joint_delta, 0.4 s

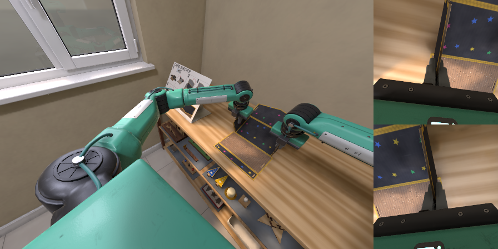R joints 92 20 -95 90 -106 83 -96, 663 -38 886, 29 -7 -95, -21 -98 0, 3. L joints 77 36 -74 90 68 -84 40, 707 176 887, 31 -7 -95, -21 -98 0, 3. Torso joints 546. Base. Camera 120 55 1343, 56 48 -68, 65 -76 0

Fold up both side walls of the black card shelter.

R508502440631320505663502 L443585499661347609600502 B500500500
